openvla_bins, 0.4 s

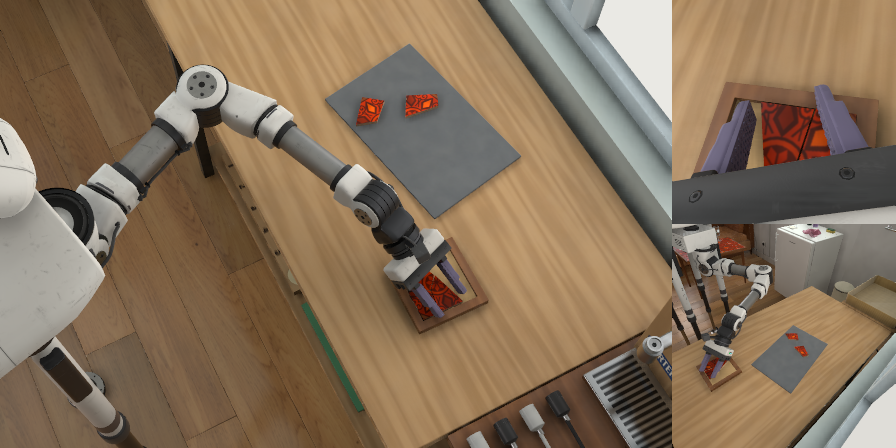R 199 134 1807, 59 75 29, -69 66 -30, 51. Camera 1716, -1 -44 -90

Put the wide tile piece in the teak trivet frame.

128 126 124 128 128 128 117
